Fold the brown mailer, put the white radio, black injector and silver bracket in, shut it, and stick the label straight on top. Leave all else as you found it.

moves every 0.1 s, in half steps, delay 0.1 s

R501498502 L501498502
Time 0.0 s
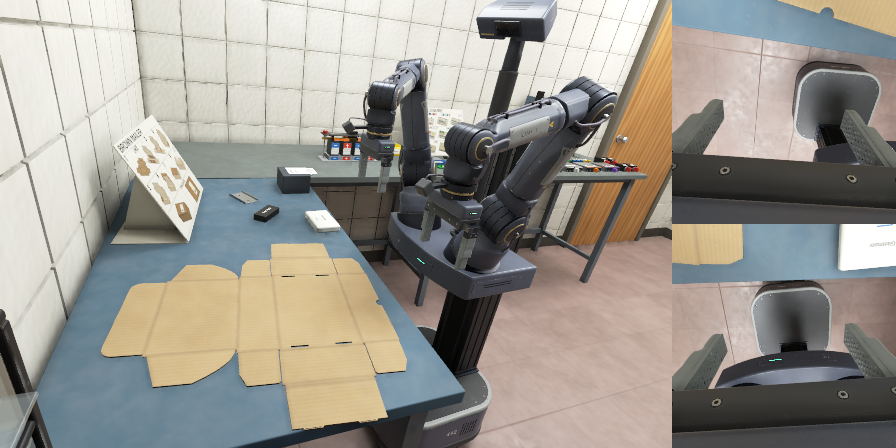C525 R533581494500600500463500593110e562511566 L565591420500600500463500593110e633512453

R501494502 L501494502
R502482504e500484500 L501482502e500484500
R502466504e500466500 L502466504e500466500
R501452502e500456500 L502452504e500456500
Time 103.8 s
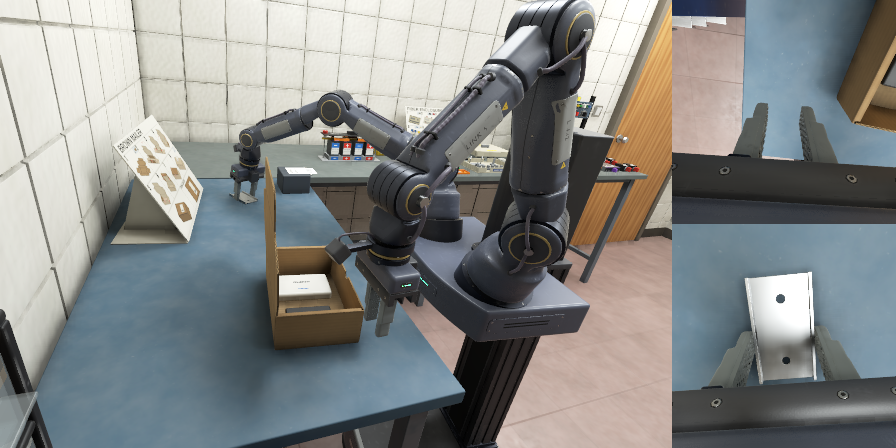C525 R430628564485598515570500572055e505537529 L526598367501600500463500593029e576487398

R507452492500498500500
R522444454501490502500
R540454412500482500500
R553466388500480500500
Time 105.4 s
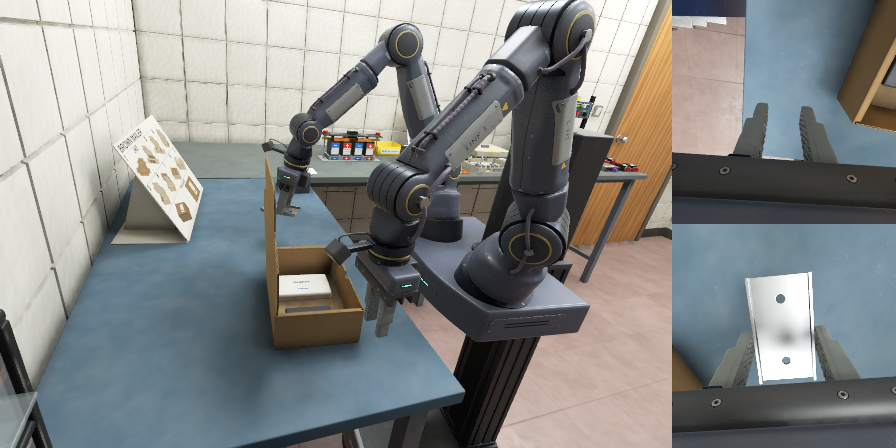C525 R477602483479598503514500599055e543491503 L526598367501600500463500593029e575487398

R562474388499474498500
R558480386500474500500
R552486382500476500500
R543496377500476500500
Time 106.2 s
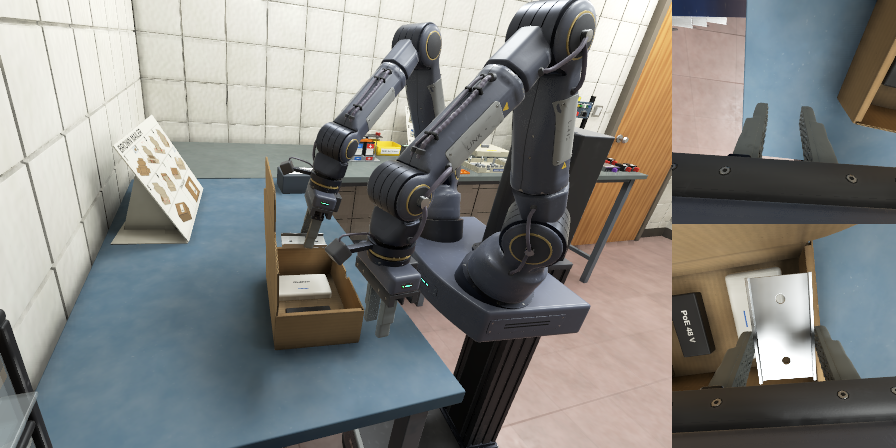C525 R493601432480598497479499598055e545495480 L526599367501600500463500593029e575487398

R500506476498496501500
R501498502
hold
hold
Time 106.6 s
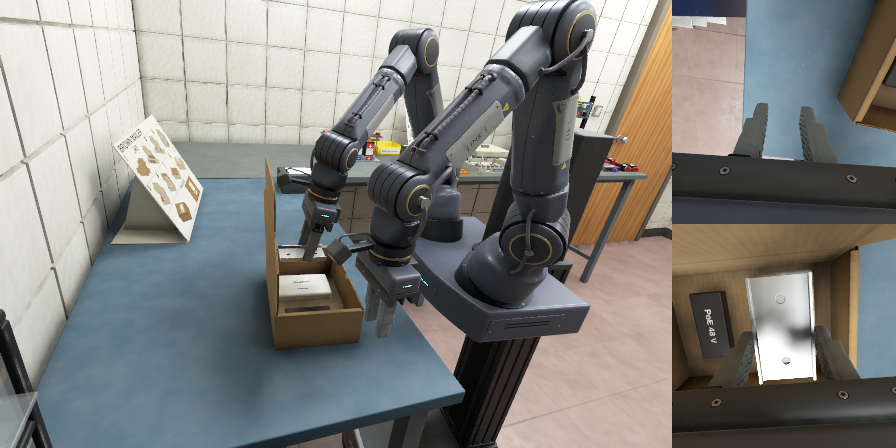C525 R493602429480598495477500597055e544496478 L526599367501600500463500593029e575487398

hold
R500498504
R498498505
hold
hold
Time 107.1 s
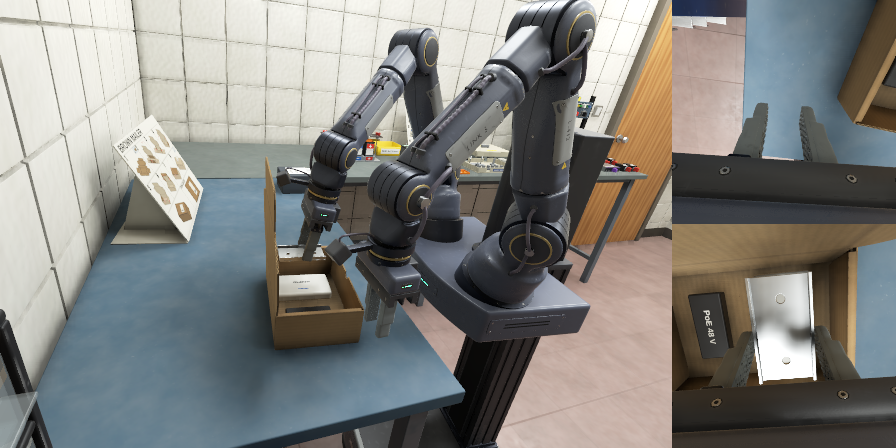C525 R492602429480598495477500597055e544496479 L526599367501600500463500593029e575487398

hold
R505534502
R508568503
R507574505
R506560504
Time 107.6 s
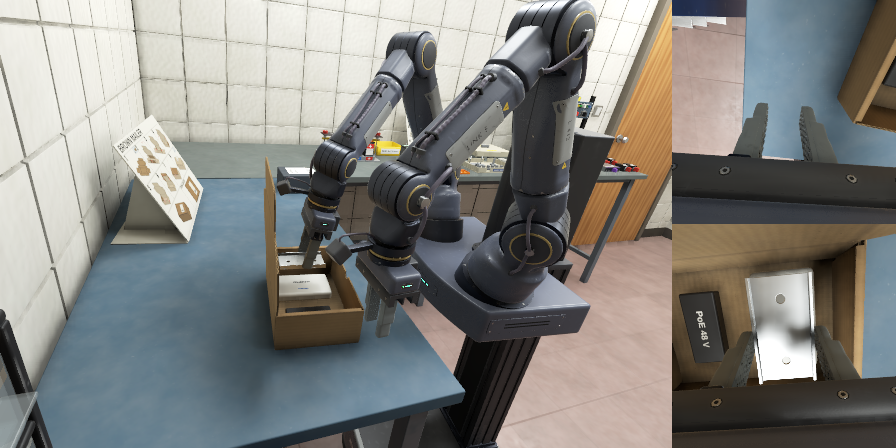C525 R493612429480598496477500597055e541500473 L526599367501600500463500593029e575487398

R505548502
R503538501500500500513
R501522502
R501506502
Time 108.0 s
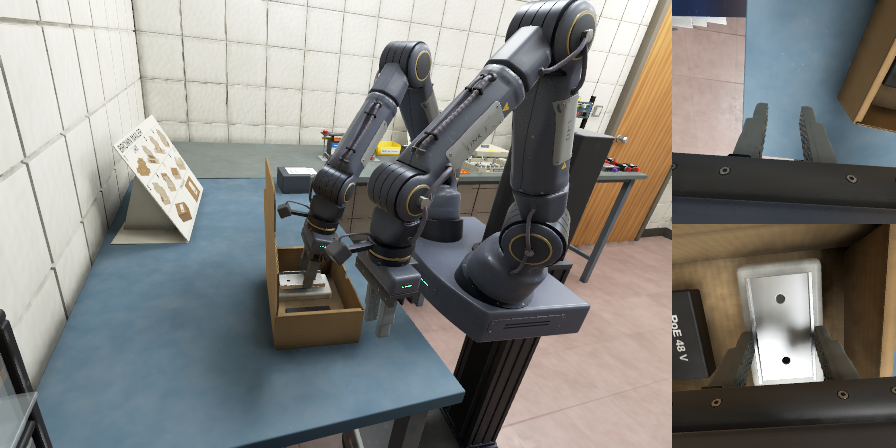C525 R494622429480598496477500597055e538503469 L526599367501600500463500593029e575487398

hold
hold
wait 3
R503496501
hold
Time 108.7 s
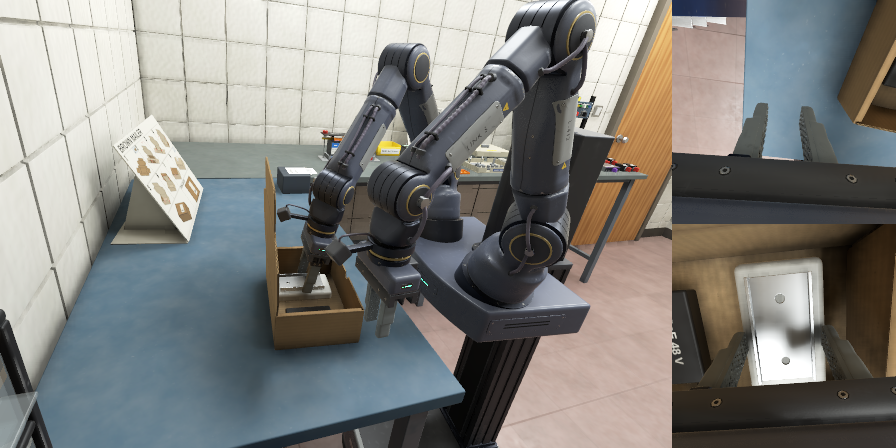C525 R494622429480598496477500597068e538503469 L526599367501600500463500593029e575487398

hold
hold
R501466502 L480488496504522509500
R501434502 L458476491510544515500
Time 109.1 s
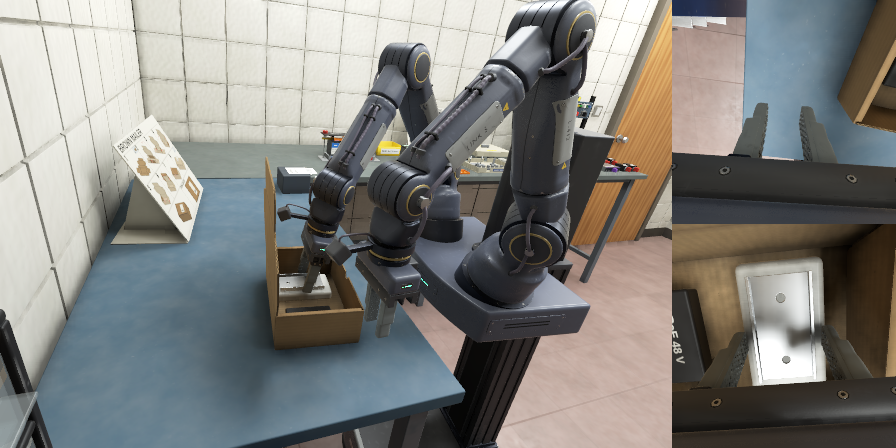C525 R494619429480598496477500597068e539502470 L524598367498600502469498595029e576487396

R503420501 L450470488511552519500
R503420505498496501494 L448470489512554521500
R496430529495482503500 L450468488512554521500
R486442555491468504500 L453468489512554521500
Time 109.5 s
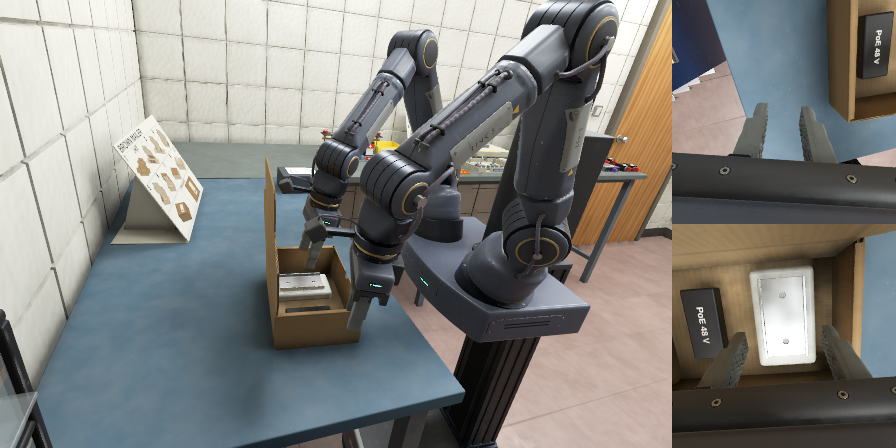C525 R494603431479598493472501596063e544495481 L513592364487598513508488599029e577489387

R479450572489456505494 L452466492512556521500
R476456576487450506500 L455464493512556521500
R475460574486446507495 L455464495512556521500
R473460573484442508500 L455462495513556523500
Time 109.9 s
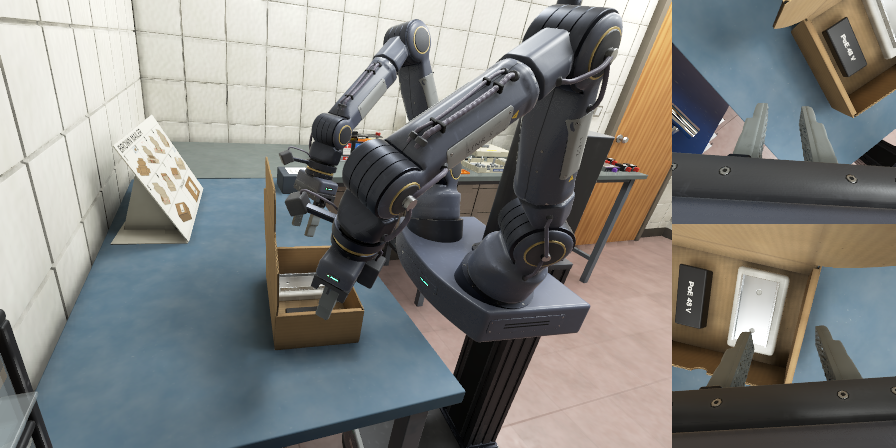C525 R489595444480596479445507583052e543491500 L504585362482595527544484588029e575491382

R469458570485438510494 L455462499513556523500
R464456564485436510500 L458464500512556521500e461528479
R456454556484434508495 L458464505512556521500e455530480
R451452550484432508500 L457464512513556523500e456534477
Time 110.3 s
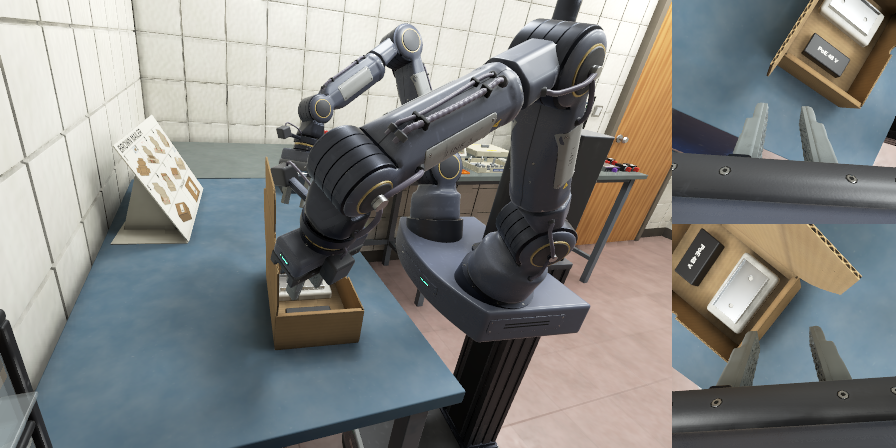C525 R481584460490590458410510543041e542494525 L493577362483588545582487556029e565498375

R444450531482432509494 L460468523513556523500
R440448509483432510500 L467474529512552521500
R445454478483432510495 L482484522506534513500
R457466456484440508500
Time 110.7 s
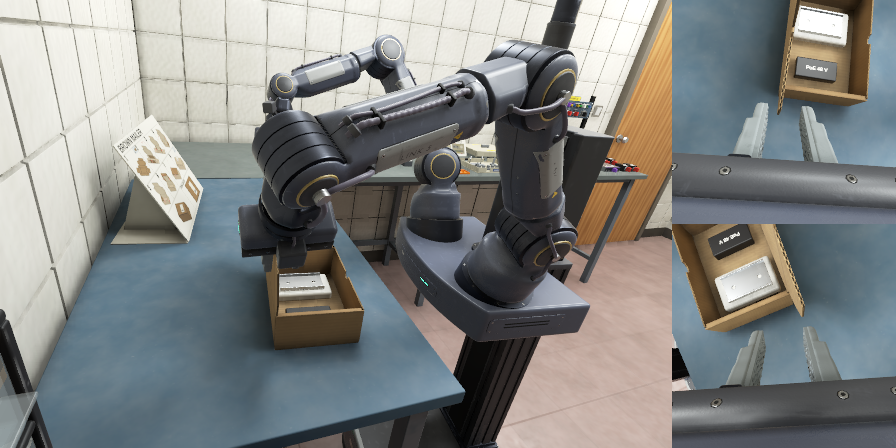C525 R468574462509584447400506494030e530503529 L486572366490582556597496523029e558504372

R476482465489462505500 L504496503501500502500
R494494487 L503498501
hold
R503498501 L503498501500500500500
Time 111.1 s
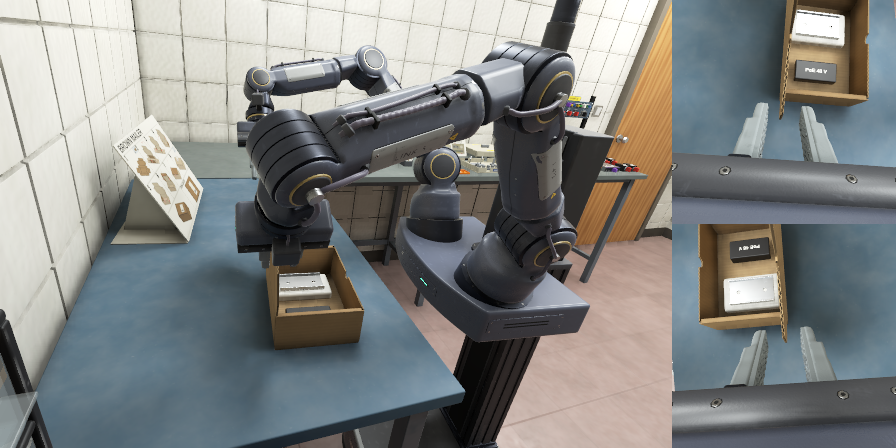C525 R465571457516582445403504477030e523508527 L486571367489582557597497523029e559504372

hold
hold
hold
R502500499
hold
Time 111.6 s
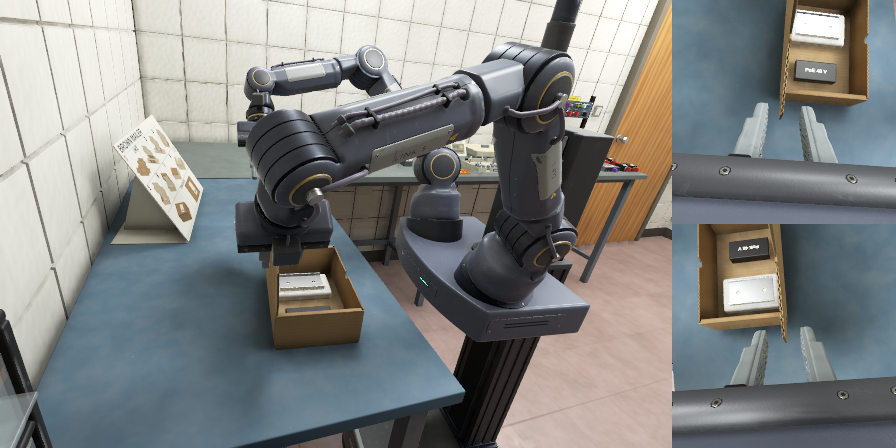C525 R465571457516582445403504478030e523508527 L486571367490582557597497523029e558504371

hold
hold
R507526483500498500497 L499526521500502500500
R510552466500498500490 L496552537500502500491
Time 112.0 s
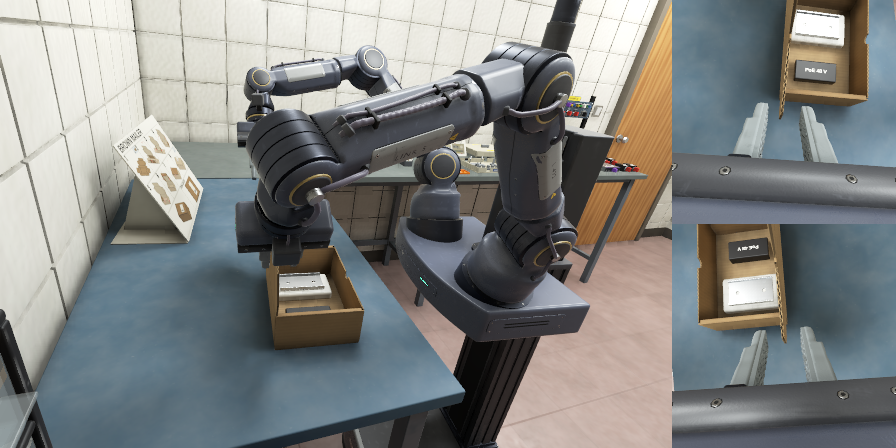C525 R465573456516582445403504477030e523508526 L486573368490582557597497523029e558504372

R511556462 L495556540
R510540471 L497540530
R508522485 L500520518
hold
